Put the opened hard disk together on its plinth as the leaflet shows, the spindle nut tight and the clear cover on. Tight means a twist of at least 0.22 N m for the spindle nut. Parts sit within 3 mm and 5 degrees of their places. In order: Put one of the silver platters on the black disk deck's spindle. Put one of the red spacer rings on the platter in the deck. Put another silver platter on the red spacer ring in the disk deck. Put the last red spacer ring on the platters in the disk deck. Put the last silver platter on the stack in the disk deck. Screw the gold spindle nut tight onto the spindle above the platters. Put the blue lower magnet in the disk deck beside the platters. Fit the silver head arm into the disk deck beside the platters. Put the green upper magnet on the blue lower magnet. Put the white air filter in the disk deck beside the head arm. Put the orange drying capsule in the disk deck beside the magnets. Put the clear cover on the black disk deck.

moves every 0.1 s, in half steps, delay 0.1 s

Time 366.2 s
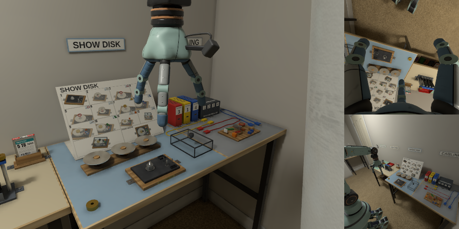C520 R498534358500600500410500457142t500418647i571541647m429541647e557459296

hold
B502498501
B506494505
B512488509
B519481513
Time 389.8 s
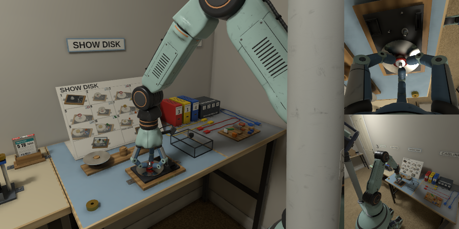C520 R482607413500600500499500400024t500478632i516510632m484509631e530480380

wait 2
Rt500503499i497498499
Rm501499499
R496498498
R496492498
R496490498
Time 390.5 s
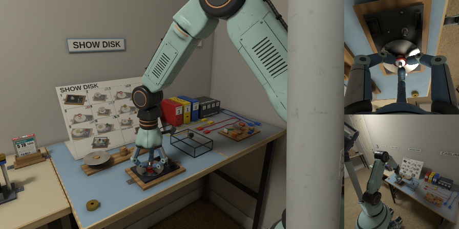C520 R482607413500600500499500400023t500478632i516510633m485508631e530480380

R498490499t500502499i496498497
Rt500501500i497497498m501500501
Rt500501500
R500498500
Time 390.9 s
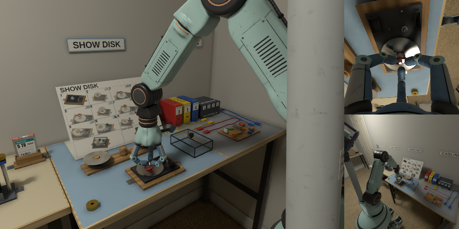C520 R481605413500600500499500400018t500480631i512508631m485508631e530480380

Rt500502500i499499500
Rm501499500
Ri499499500m502499499
Rt500504501i498499502m503498501
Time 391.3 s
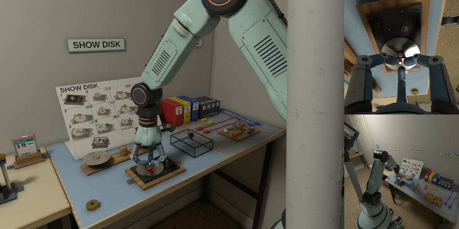C520 R481604413500600500499500400015t500482631i511506631m486508631e531479380

Rt500504501i498499502
Rt500499501i497499501m503498501
Ri496498500m504498500
Ri496498500m504498500
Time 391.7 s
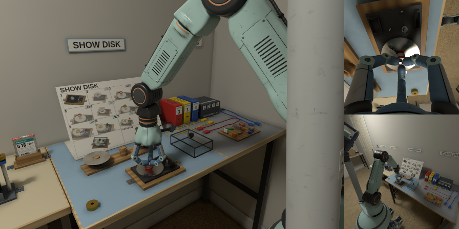C520 R481604413500600500499500400010t500485632i509505632m489506632e531479380

Ri496498500m504498500
Ri500499500m504498500
Rt500501500i499500500m502499500
Rt500503499i497498498m502499498
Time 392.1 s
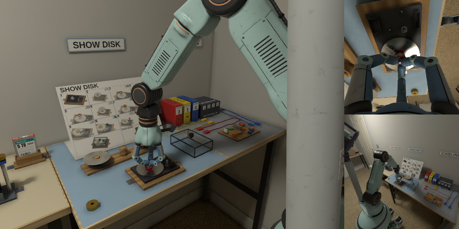C520 R481604413500600500499500400006t500482633i507504633m493504633e531479380

Rt500504498i495498497m503498497
Ri495497497
Rt500502499m504498497
hold
Rt500501500i496498497
Ri498499498m502499499
Rt500499501i503502499m497502500
Ri506504500m494504501
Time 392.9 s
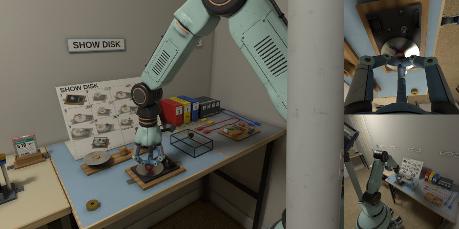C520 R481604413500600500499500400003t500487631i506503633m493504632e531479380

Rt500498501i507504500
Rt500499501m496502500
hold
R500498500
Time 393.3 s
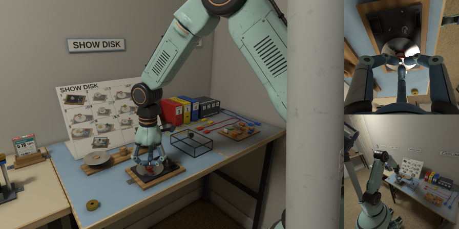C520 R481605413500600500499500400013t500485632i513507632m488507633e531479380

R500494500t500496500i504502500m496503500
R500492500t500492500i507504500m493504500
R500492500t500496500i503502500m496502500
R500494500t500488501i511506500m489506500
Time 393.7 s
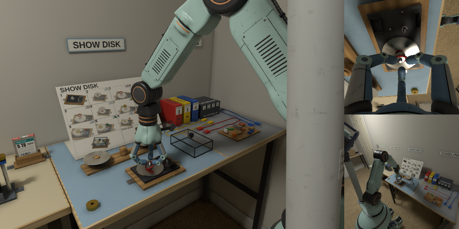C520 R481603413500600500499500400025t500479633i518510632m482510632e531479379

Ri509505500
hold
hold
Rt500499499
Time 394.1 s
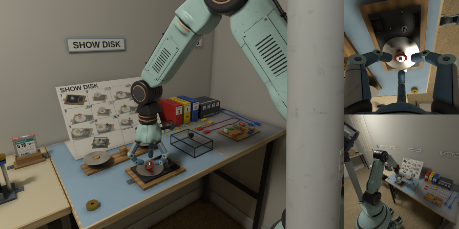C520 R481603413500600500499500400045t500469634i526515632m474515632e531479379

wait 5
R502500501
hold
hold
hold
R498502499504506497500i499500500m501500500
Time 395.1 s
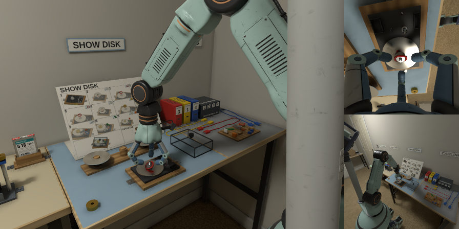C520 R481603413500600500499500400046t500469633i527515632m473515632e532479379

R498502499505514494500t500502500i496498499m504498499
R496500498509522491500t500500501i499500500m501499500
R495500497512530488500t500502499i497498499m503498499
R495500497516540485500t500499500i499500500m501500500
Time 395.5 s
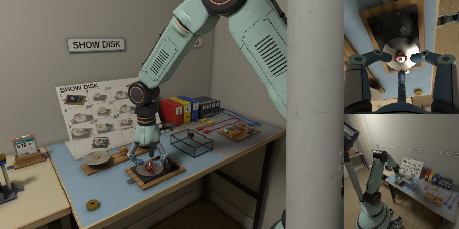C520 R481603413504600504490504401042t500470633i525514632m475514632e530479378

R495502497520546485500t500501499i497498499m503498499
R495502497524546487500t500502500i500500501m500500501
R493502497526548488500
R493502497528548489500
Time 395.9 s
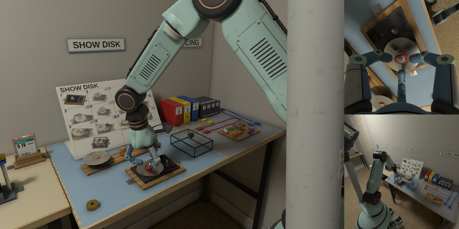C520 R480603413519597516456523413039t500471632i523513632m477513632e523483376

R495502497528544489500
R496502498526538492500
R496502498522530495500
R496502498515520496500
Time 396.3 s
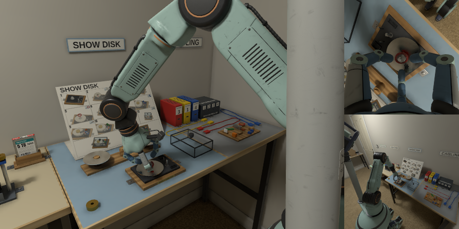C520 R480603413533591526435542437039t500472632i524514633m476514633e517487374

R498500499510512498500
R500500500505506498500
hold
hold
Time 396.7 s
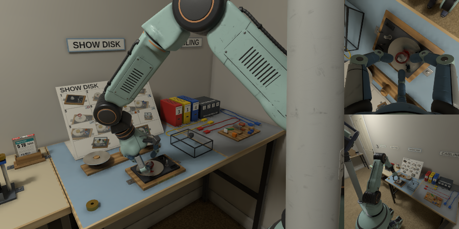C520 R480603412537588529431547445039t500472632i524514633m476514633e515488374

hold
hold
R504508502497500501500t500501500
R506516505
R506518505
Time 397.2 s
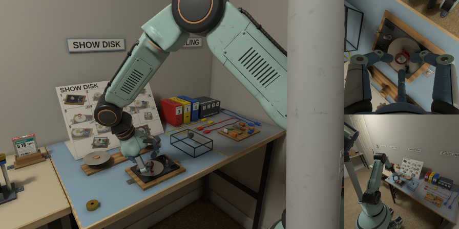C520 R480605413537589529431546445039t500473632i524514633m476514633e515489375

R505514504
R504508502
hold
hold
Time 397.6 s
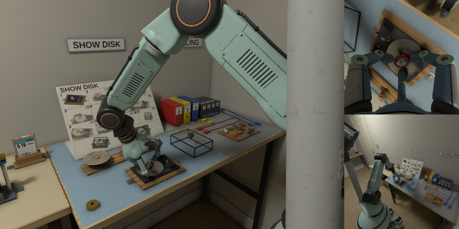C520 R481607413536589529431546445039t500473632i524514633m476514633e515490375

Rt500505500i496497500m504497500
hold
Ri495497500m504498500
Rt500503500i495498500m505498500
Ri495498500m505498500
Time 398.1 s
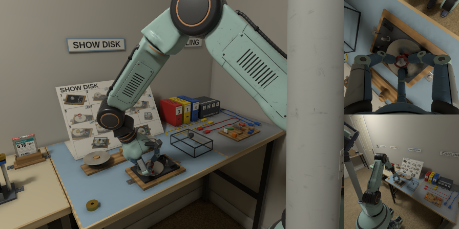C520 R481607413536589529431546445030t500477632i520511633m480511633e515490375

Rt500498500i500500499m502499500
R502500501498502499500t500500499i497498498m502498498
Rt500501498i496498497m503498497
R502500501500500500500t500502499
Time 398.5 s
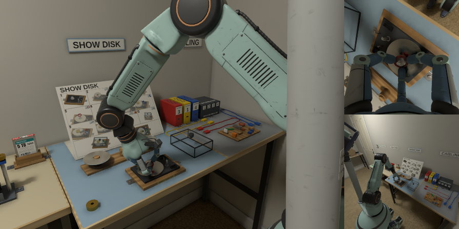C520 R481607413537589528430546445027t500477632i518510633m482510633e515490375

hold
hold
hold
R500496500
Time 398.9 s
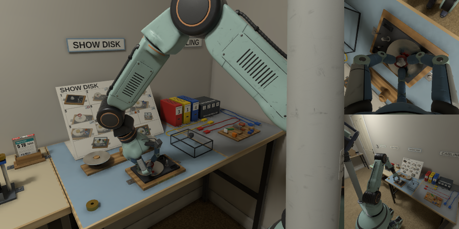C520 R481607413537589528430546445027t500478632i518511632m482510632e515490375

R500492500499500502500
R500492500495500506500
R502496501493500510500
R501498503489500515500
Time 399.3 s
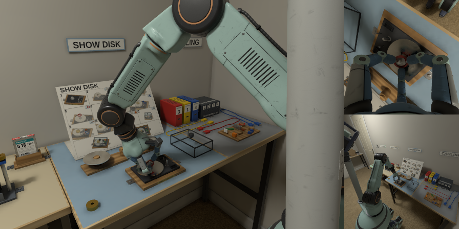C520 R481605413534591526429543444027t500477632i518510632m482510632e517487376

R501496503485500517500
R504496502483500521500
R504496502482498524500
R504496502480498524500
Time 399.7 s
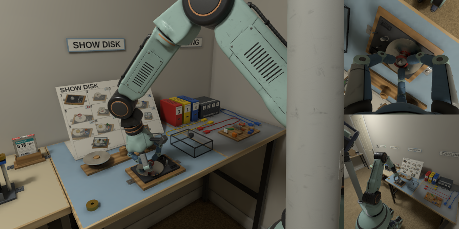C520 R481605413523596517425528440027t500477632i518510632m482510632e522484377

R503496504482500523500
R503498504486500520500
R502498501488500516500
R502498501490500511500
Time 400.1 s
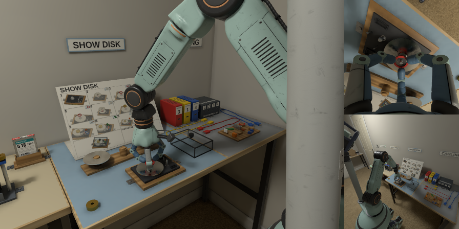C520 R481605414504600504422506437027t500477632i518510632m482510632e530480379

R501498503495500506500
R500500500
hold
hold
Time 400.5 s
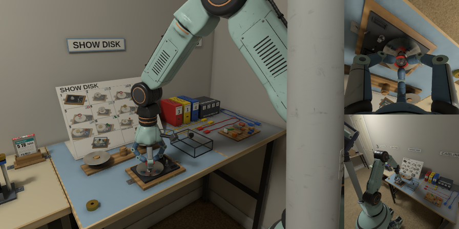C520 R481604414500600500422500437027t500477632i518510632m482510632e531480380

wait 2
R500502500
R501506498
R501508498497498501500
R498510499
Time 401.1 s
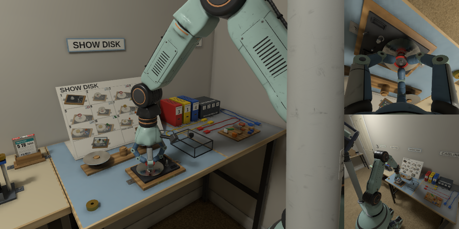C520 R481605413500600500422500437027t500477632i518510632m482510632e530480380

R500510500500500500500
R500512500t500502499i497498499m504499499
R500512500
R500510500
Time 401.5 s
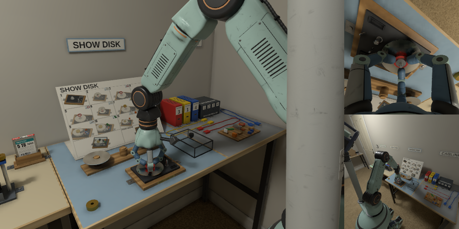C520 R481608413500600499423499437027t500477632i518510633m482510633e529481381

R501506498
hold
hold
hold
Rt500501499i499499499m502499499
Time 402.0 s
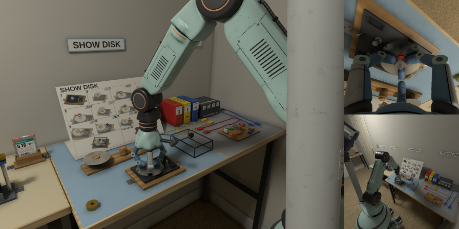C520 R481609413500600499423499437027t500477632i518510633m482510633e529482381

Rt500501500i500500501m501500500
Rt500498500i502501500m498501500
Rt500496500i504502500m497502500
Rm497502500
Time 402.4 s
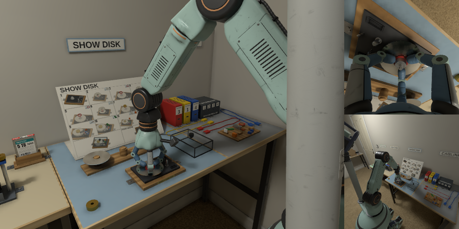C520 R481609413500600499423499437029t500476632i518511633m481511633e529482381

Rt500499500i503502500m497502500
Rm498501500
hold
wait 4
R500486500
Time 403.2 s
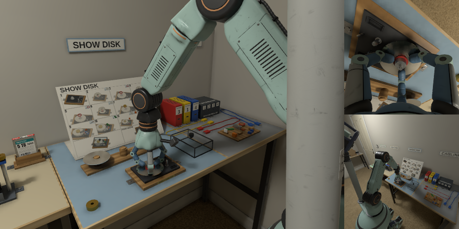C520 R481609413500600499423499437035t500474632i522513633m478513633e529482381

R499470502
R498454504500502500500
R498446513t500495500i505503499m495503499
R491456547500506500500t500491506i515509513m485509513
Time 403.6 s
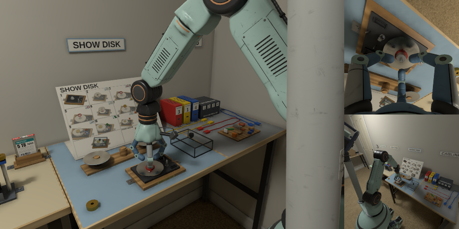C520 R481601414500600499422499437036t500474632i522513633m478513633e531479380

R484472585500508500500t500478514i524514514m477513514
R479486608500508500500t500470513i521512509m479512509
R478492616501510498500i516509503m484509503
R479494614503510499500t500488501
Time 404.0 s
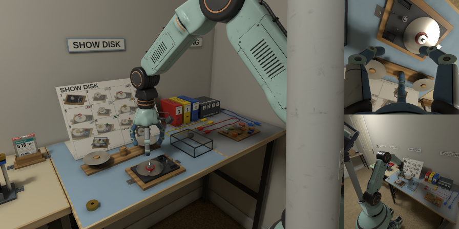C520 R478595432500600499419499442090t500446647i546527646m454526646e531482385

R480496610502508501500
R482502593502508501500
R487508574502508501500t500499500
R492514545
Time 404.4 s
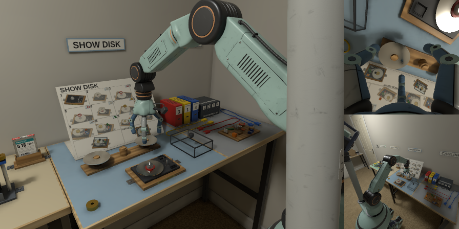C520 R473595455500600499415500447105t500440647i552530647m448530647e527494396

R496518522502502501500
R498512508
R499504502
hold
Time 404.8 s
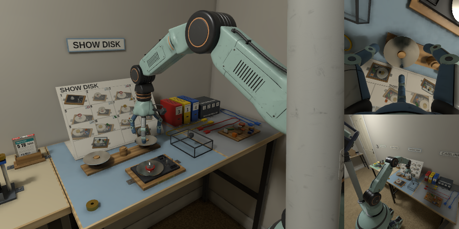C520 R473597459500600500414500449105t500439647i552530647m448530647e525500400

hold
hold
R501510498
R501520498
R500524500
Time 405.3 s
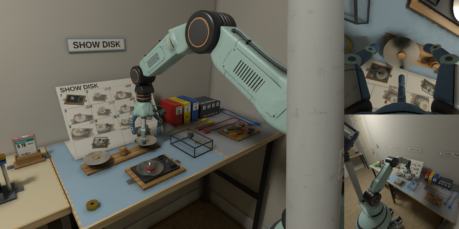C520 R473599459500600500414500449105t500439647i552530647m448530647e525500401

R500522500
R502520501
R502516501
R500508500
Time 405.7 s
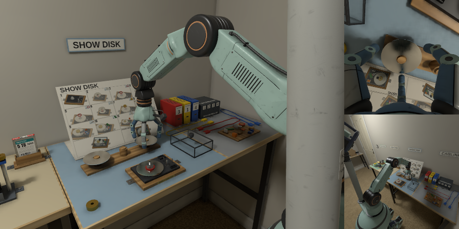C520 R473603459500600500414500449105t500439647i552530647m448530647e524502401

hold
hold
R500500500t500507500i496498500m504498500
Rt500502500i499499500m501499500
Rt500504500i495497500m505497500
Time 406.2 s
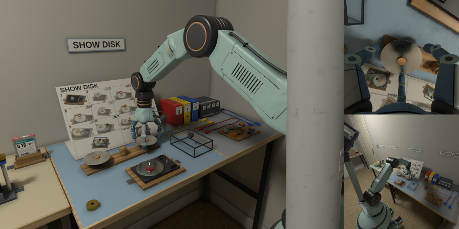C520 R473604459500600500414500449103t500441647i552530647m448530647e524502402

Rt500502500
hold
Rt500502500i496498500m504498500
Rt500502500m504498500
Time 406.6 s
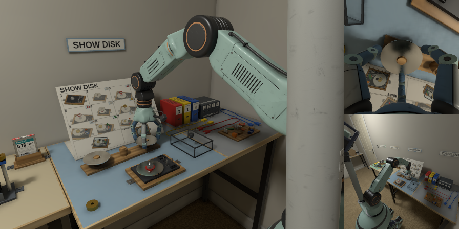C520 R473604459500600500414500449092t500445647i547527647m453527647e524502402

Rt500503500i500500499m500500499
Rt500499500i499499500m501499500
Rt500502500i494497500m505497500
Rm506497500
Rt500504500m506497500
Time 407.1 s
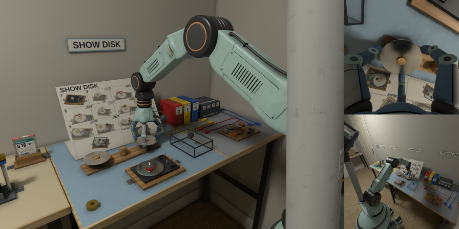C520 R473604459500600500414500449091t500445647i546526647m454526647e524502402

hold
hold
R500488500
R501474498500498500500
R502464486500488500500
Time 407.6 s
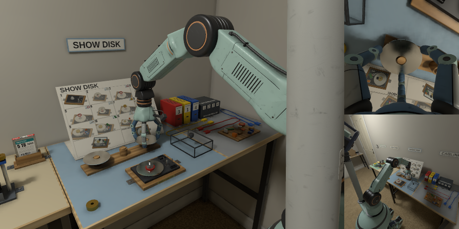C520 R473602459500600500414500448091t500446647i546526647m454526647e524502401

R506462469500476500500
R511470436500456500500
R517484404500436500500
R522492384498428499500
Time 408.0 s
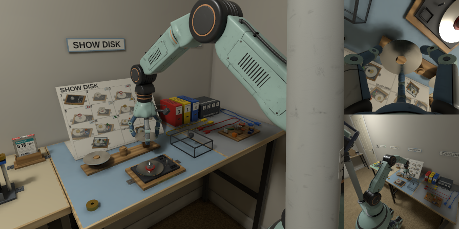C520 R475596446500600500436500423091t500446647i546526647m454526647e528489392

R521494377498428499500
R520496383498430499500
R519502396498436499500
R516518421498454499500
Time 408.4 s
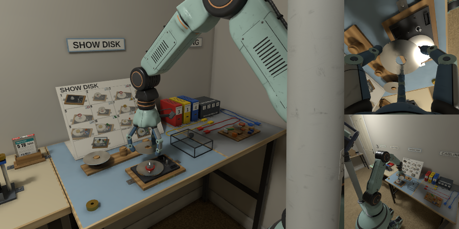C520 R479595423500600500477500403091t500446647i546526647m454526647e532480382

R509532449498474499500
R505536476498488499500
R503532490
R501518498
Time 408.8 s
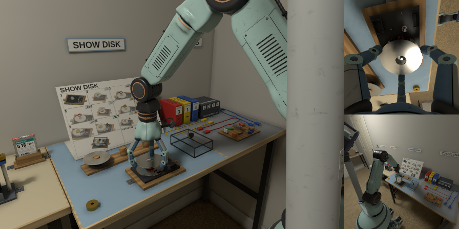C520 R481602413500600500496500400091t500446647i546526647m454526647e532479379

R500506500
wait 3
R500502500
R500506500
R500510500
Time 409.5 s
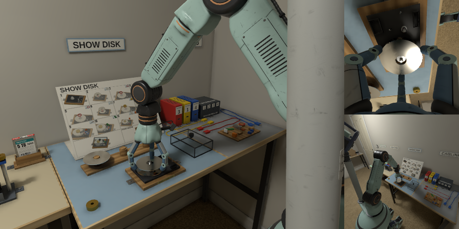C520 R481603413500600500495500400091t500446647i546526647m454526647e531479380

R500510500
R500510500
R500510500502500501500
R500508500
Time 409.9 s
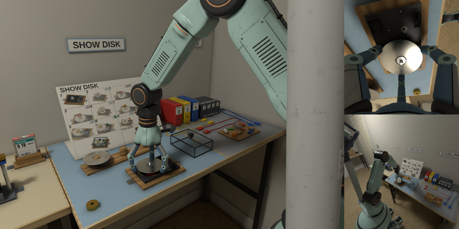C520 R481605413500600500495500400090t500446647i546526647m454526647e530480380

hold
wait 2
Rt500502500i497498500m503499500
Rt500501500i500500501m501500500
Rt500498500i502501500m498501500
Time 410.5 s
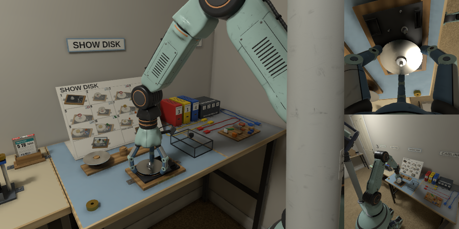C520 R481606413500600500495500400091t500446647i546526647m454526647e530480380

Rt500496500i502502500m497501500
Rt500497500
Rt500499500i502501500m498501500
Rm498501500
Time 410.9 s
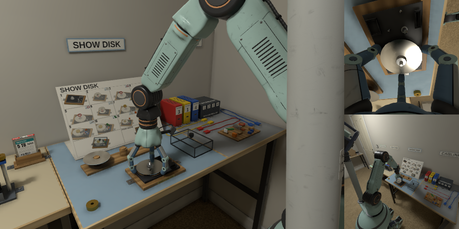C520 R481606413500600500495500400098t500443647i549528647m451528647e530480380

Rm499501500
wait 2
R500484500
R502466501
R505450504500502500500
R514446513500508500500
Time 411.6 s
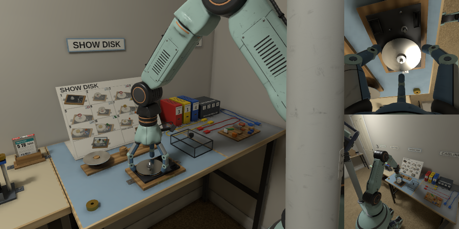C520 R481603413500600500495500400098t500443647i549528647m451528647e532479379

R542462538500516500500
R571484565500522500500t500506500i496498500m505498500
R589500583498526499500t500512500i491495500m510495500
R592502586501526498500t500511500i491495500m510494500
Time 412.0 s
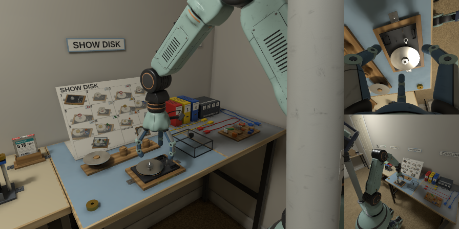C520 R490595421499600500485500401096t500444647i549528647m452528647e539475379

R595504588501526498500t500508499i490495497m510494496
R595504588501526498500t500510492i490494491m510494490
R595504588501526498500t500512488i490494488m511494487
R595504588501526498500t500511488i490494489m510494490
